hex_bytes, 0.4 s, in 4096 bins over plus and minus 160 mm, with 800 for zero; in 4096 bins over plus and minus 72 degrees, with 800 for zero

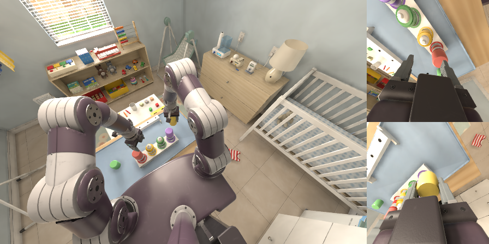R -75 712 457, 0 100 1, 100 0 7, 52. L -270 704 280, 0 100 2, -22 2 -98, 72. Base. Camera 940, 0 85 53, 100 0 0

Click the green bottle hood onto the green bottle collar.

4F64A57817FA7FF84477345AA0E9137F580545D3C5800800800
